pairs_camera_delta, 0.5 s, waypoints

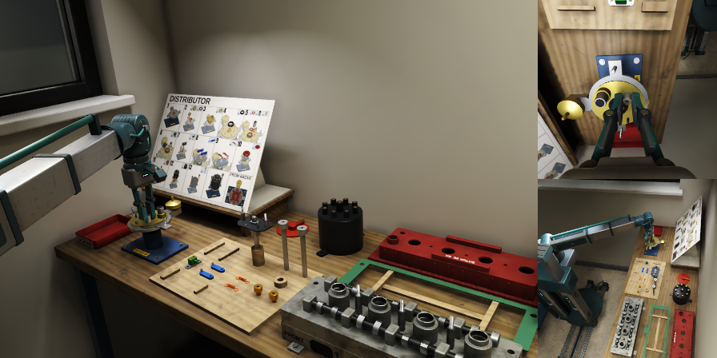R -319 89 1196, 9 94 34, -63 32 -71, 13. Base. Camera 587, -8 -94 -34

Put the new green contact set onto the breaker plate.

position x=+0 y=-4 z=-1 grip=+15
